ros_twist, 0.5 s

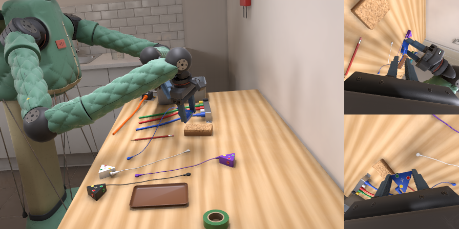R 814 -472 129, 7 22 -97, -41 -88 -23, 55. L 740 -387 182, 46 -66 -59, 38 -46 81, 19. Camera 962 -1619 524, -17 93 -32, 99 15 -8

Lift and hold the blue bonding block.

right_twist: {linear: {x: -0.034, y: 0.028, z: 0.004}, angular: {x: 0.11, y: 0.10, z: -0.07}}
right_gripper: {position: 0.045}
left_twist: {linear: {x: 0.023, y: -0.029, z: -0.027}, angular: {x: 0.00, y: 0.00, z: 0.00}}
left_gripper: {position: 0.019}
